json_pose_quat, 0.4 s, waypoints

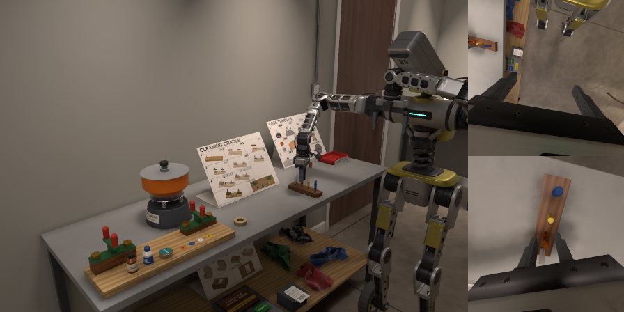R 301 -446 69, 0 0 -100, 92 40 0, 33. L 276 -37 391, 0 0 -100, 0 100 0, 110. Base. Camera 1720 638 773, -63 -71 -31, -74 67 -3
{"right": {"position": [0.301, -0.446, 0.069], "rotation": [0.000, -0.548, -0.836, -0.001], "gripper": 0.033}, "left": {"position": [0.276, -0.037, 0.391], "rotation": [0.000, 0.001, -1.000, 0.001], "gripper": 0.110}, "base": [0.000, 0.000, 0.000]}

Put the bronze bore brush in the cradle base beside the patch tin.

{"right": {"position": [0.301, -0.446, 0.070], "rotation": [0.001, -0.548, -0.837, 0.003], "gripper": 0.000}}
